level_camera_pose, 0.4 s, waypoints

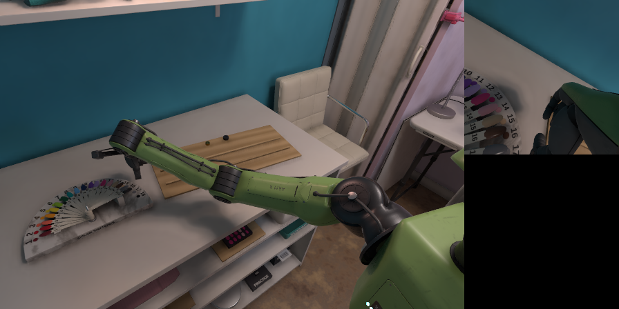R -267 595 615, 7 100 -4, -29 6 96, 15, tips 17 26 106, 17 68 107, 6 44 74, -10 40 66. Base. Camera 659, 3 64 77, 100 -4 0
R433649404507600496471506596015t500500500i500500500m500500500r500500500 B500500500

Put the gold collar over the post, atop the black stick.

R451654432513598486519511598015t499499501
